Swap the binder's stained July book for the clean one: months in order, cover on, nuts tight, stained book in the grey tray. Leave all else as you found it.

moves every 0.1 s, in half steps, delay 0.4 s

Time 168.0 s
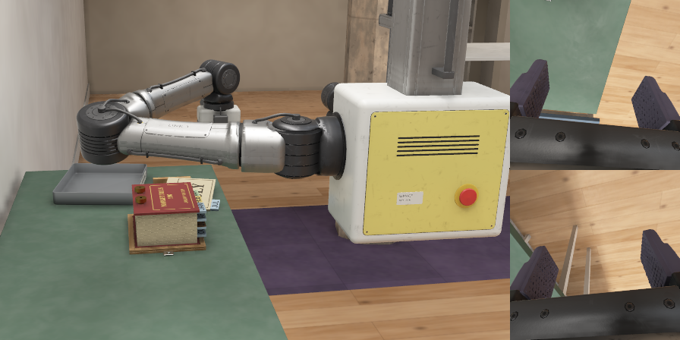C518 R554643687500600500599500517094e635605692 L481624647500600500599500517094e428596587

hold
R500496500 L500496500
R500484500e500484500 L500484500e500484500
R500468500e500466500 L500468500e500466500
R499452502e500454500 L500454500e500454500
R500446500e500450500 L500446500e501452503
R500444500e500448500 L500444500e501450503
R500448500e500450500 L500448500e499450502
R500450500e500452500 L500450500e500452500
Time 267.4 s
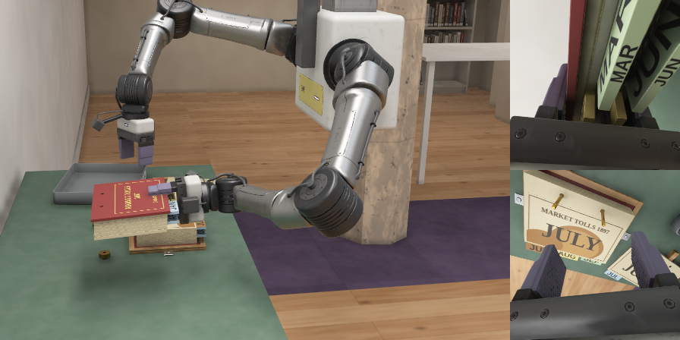C518 R427640682499600498436501577074e444553753 L444643614402507481507600501047e536620559

R535528490501536498500e497520485
R531524490501532498500e498514483
R523516492501524498500 L498494499
R514510496501516498500
R505506498
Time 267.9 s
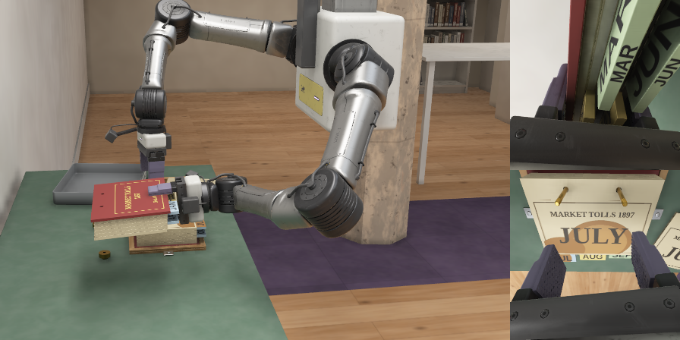C518 R438648680500600499466501594074e443557749 L444643614402507481507600501047e536620559

hold
hold
hold
hold
hold
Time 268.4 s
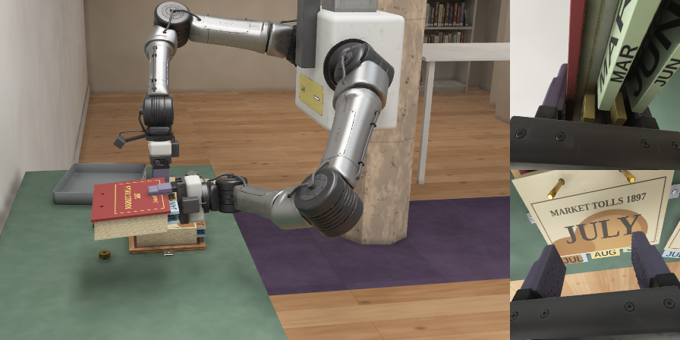C518 R442652679501600500481500598074e443559746 L445643614402507481507600501047e536620559

R497498498
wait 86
R509502496
R522508489
R546516480
R566522473
R585528467499500502500e505508446
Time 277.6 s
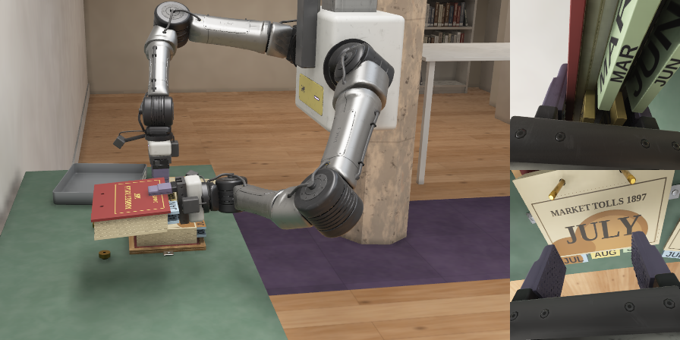C518 R442651678501600500481500598074e443559746 L445643614402507481507600501047e536620559

R590532466e507512438
R587538466e509524434
R575544468 L498494499
R546554480500500500500
R518558492
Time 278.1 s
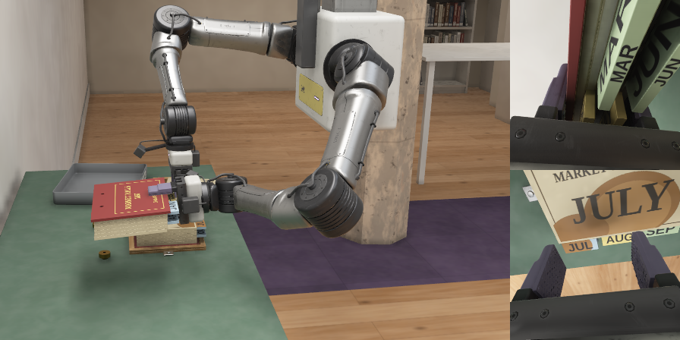C518 R458657673500600500481500598074e443561738 L444643614402507481507600501047e536620559

R501548498
R497534501e500540504
R496524500e498536512
R498518499e499532511
R498510499
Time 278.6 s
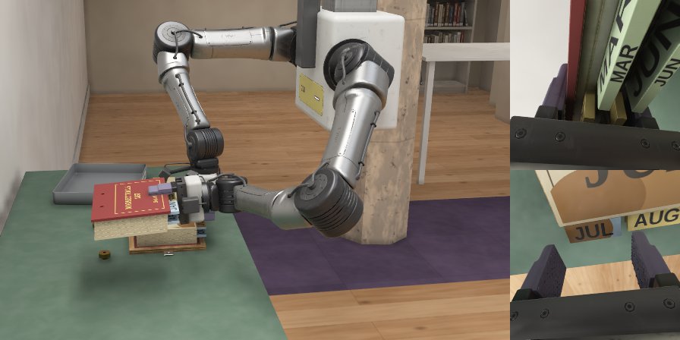C518 R471670667500600500481500598074e445571725 L445643614402507481507600501047e536620559

R498502499
hold
hold
R500500500500500500460
R498500499500500500460
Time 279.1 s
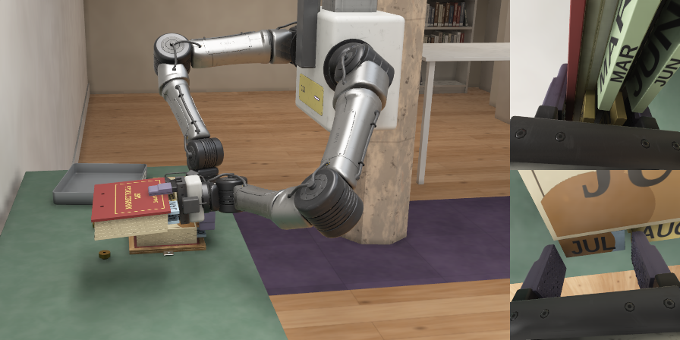C518 R471675668500600500481500598074e445579727 L445643614402507481507600501047e536620559

R498500499500500500460
hold
R498498499500500500460
R498498499500500500460
R498500499500500500490
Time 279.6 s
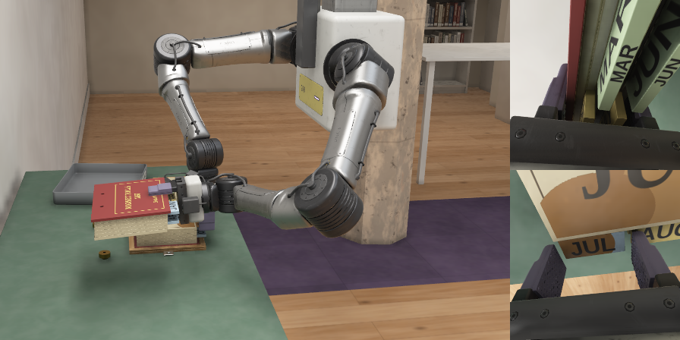C518 R471675668500600500481500598074e445579727 L445643614402507481507600501047e536620559

R498500499500500500490
R498500499500500500490
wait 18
R498498499
R498492499
R497484498
R494472499
R494458499
R497446498501500503500
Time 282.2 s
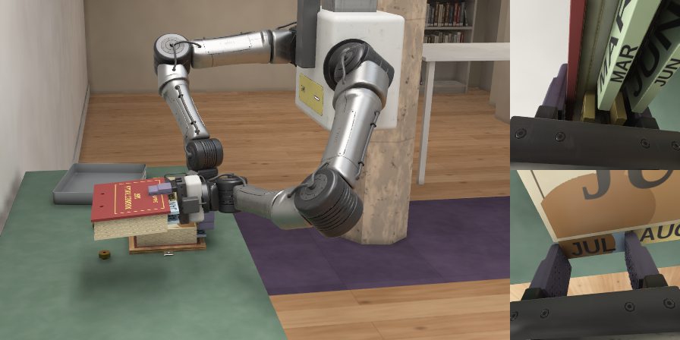C518 R471675668500600500481500598061e445579727 L444643614402507481507600501047e536620559

R498442499
R498440499e500452504
R497442498e500452509
R497450498e502462505
R498464499e501474507
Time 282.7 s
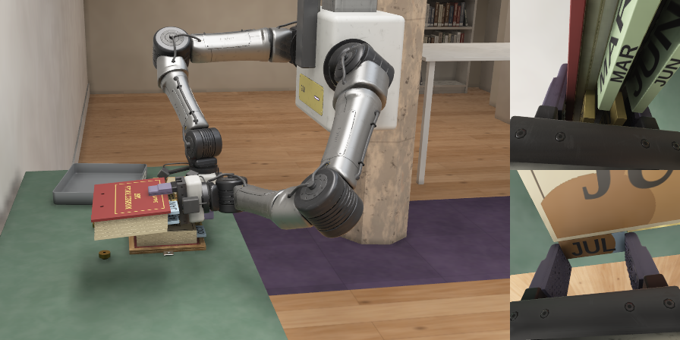C518 R471667668500600500481500598061e444574729 L445643614402507481507600501047e536620559

R498478499
hold
hold
hold
hold
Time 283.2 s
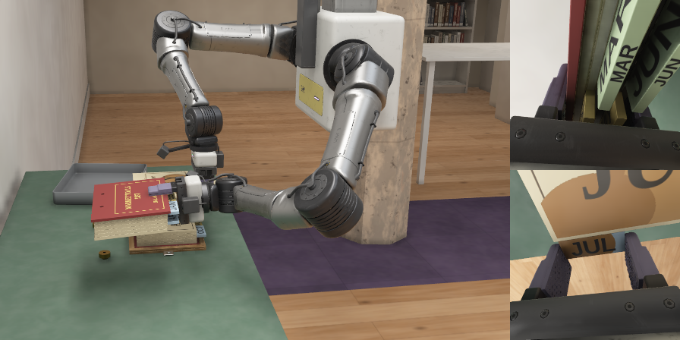C518 R471654667500600500481500598061e444564731 L445643614402507481507600501047e536620559

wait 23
R497498501
R491498511
R482498524501502503500
R466496549501504503500
R453496572500504500500
R444496588500506500500e494484597
R440498595502506501500e499482600
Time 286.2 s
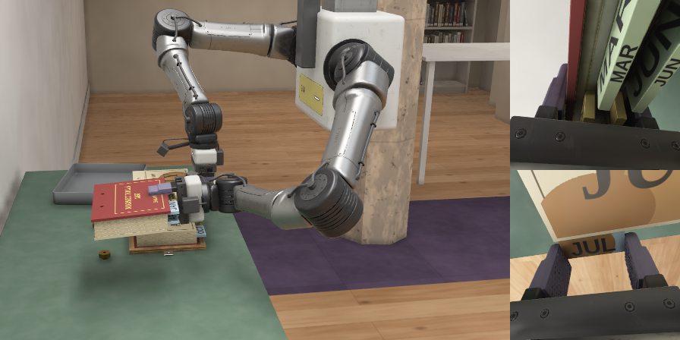C518 R470653668500600500481500598061e444563732 L445643614402507481507600501047e536620559

R439498597502506501500e505498606
R437498596501506503500e511516616
R438500598501506503500e518526620
R438498598502506501500e525524615
R436498597502506501500e530512602
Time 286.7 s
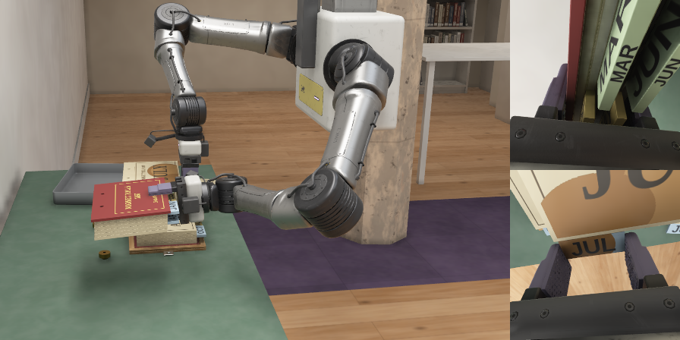C518 R459653687500600500485500599061e443560753 L445643614402507481507600501047e536620559

R437500596502506501500e535514597
R437498596501506503500e540518593
R437502596501506503500
R437508596501506503500
R439516592502506501500
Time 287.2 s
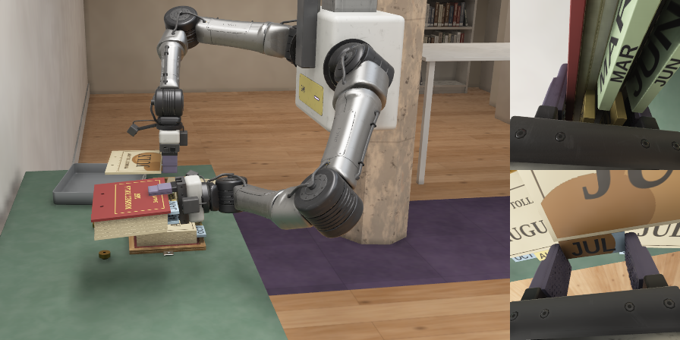C518 R443652712500600500490500599061e448565783 L445643614402507481507600501047e536620559

R445528586502506501500
R451532576
R464528553501504503500
R477518533e511520513
R488508514e507514508
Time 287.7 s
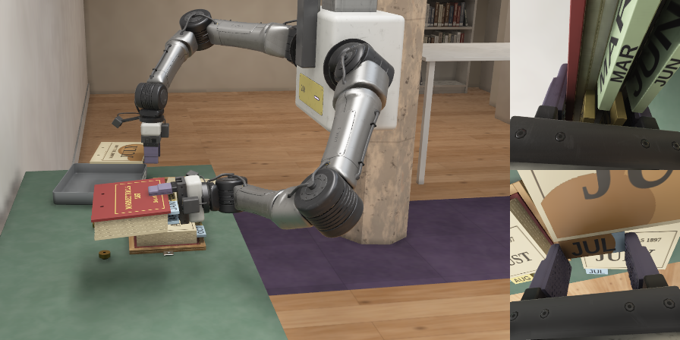C518 R429654735499600500494500600061e458569802 L445643614402507481507600501047e536620559

Re504512505
hold
hold
hold
hold
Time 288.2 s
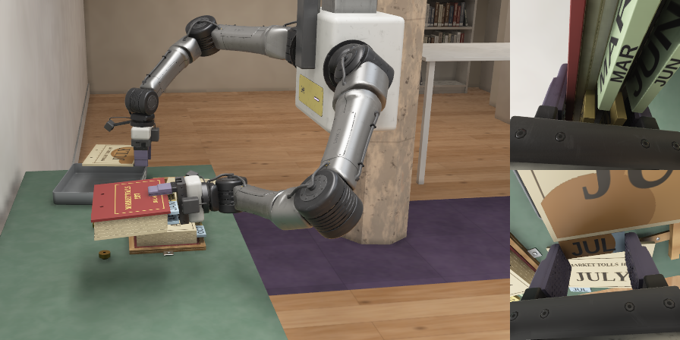C518 R420661750499600500498500600061e462574808 L444643614402507481507600501047e536621559

hold
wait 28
R489504499
R478514499
R459526500500500500500
R445536499
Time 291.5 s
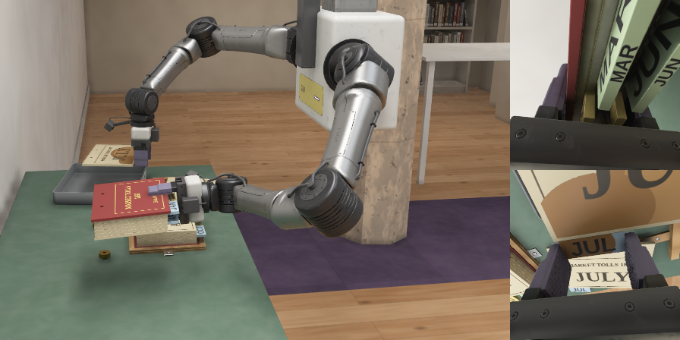C518 R420661750499600500498500600061e462575808 L445643614402507481507600501047e536620559

R443548500e473528458
R450556500501498503500e474530456
R469562501
R488564500
R498554499
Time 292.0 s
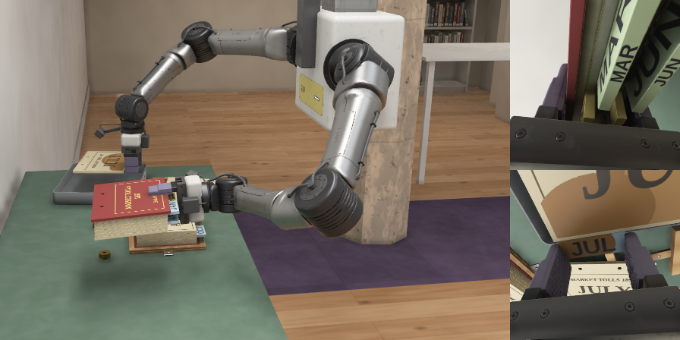C518 R413666750500600500498500600061e459578804 L445643614402507481507600501047e536620559

R498540499
R496526500
R496516500500500500500
R498508499
R498502499500500500513
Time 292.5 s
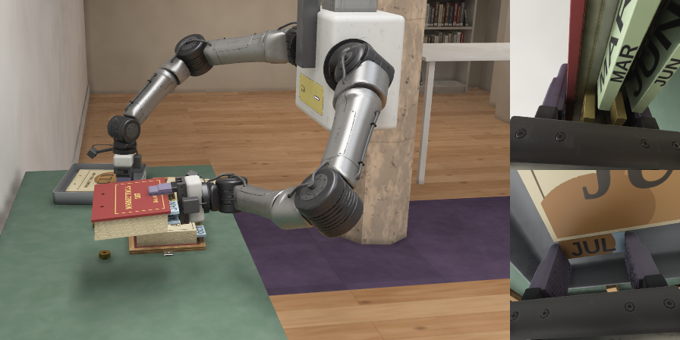C518 R406682750499600500497500600061e455587795 L445643614402507481507600501047e536620559

hold
hold
hold
hold
hold
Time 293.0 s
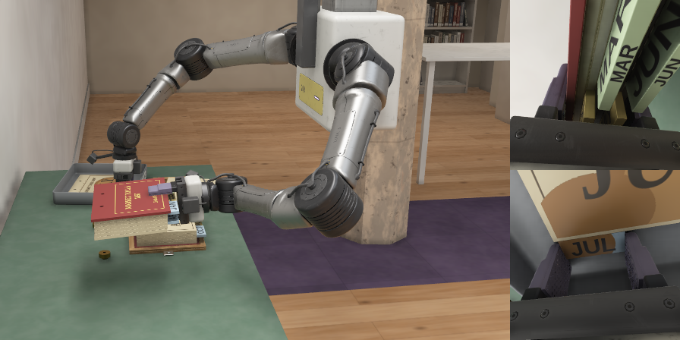C518 R406686750500600500497500600061e454590794 L445643614402507481507600501047e536620559

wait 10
R498500499
hold
hold
R498488499
R498472499
R498454499e503468515
R501444498e504462518
R516438493e506458522
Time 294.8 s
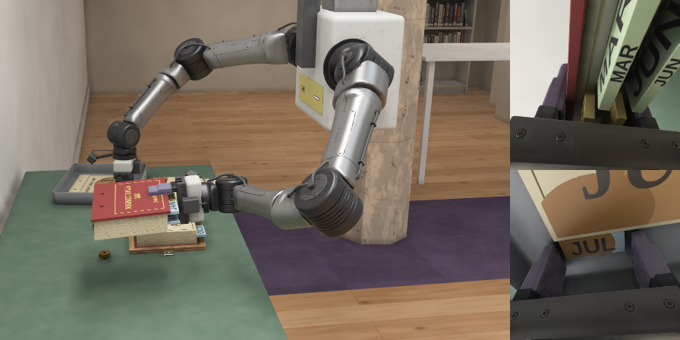C518 R406686750500600500497500600074e454590794 L444643614402507481507600501047e536620559

R537440486503502499500
R567456478
R589474472504502497500
R603490468505502498500
R604496466505504498500
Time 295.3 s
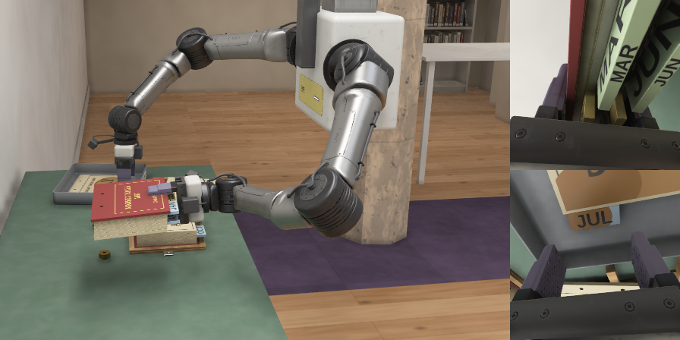C518 R408673750499600500497500600074e455582798 L444643614402507481507600501047e536620559

R603500463505504498500e501496503
R601500462505502498500e493496492
R600500460505502498500
R600500460505504498500
R601502462505504498500
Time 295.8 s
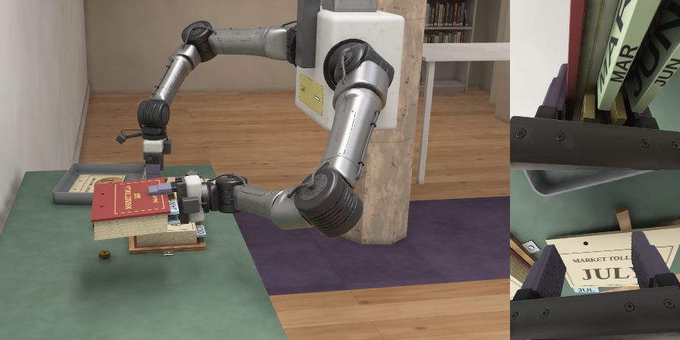C518 R432667742500600504499496600074e459578804 L444643614402507481507600501047e536620559

R602504465504502497500
R596508471504502497500e483526465
R585510479504502497500
R561510486
R539506492
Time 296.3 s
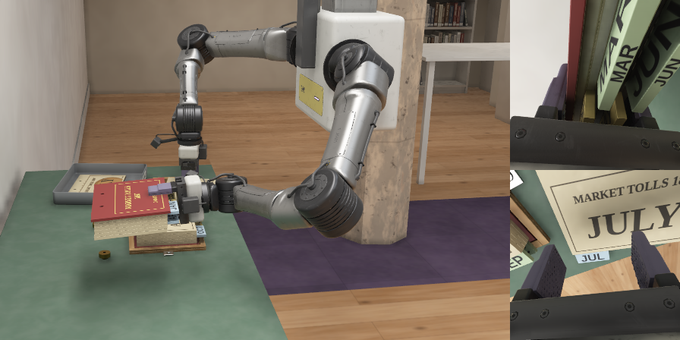C518 R459668733501600509502491600074e456580800 L444643614402507481507600501047e536620559

R516502495
R504500497
hold
hold
hold
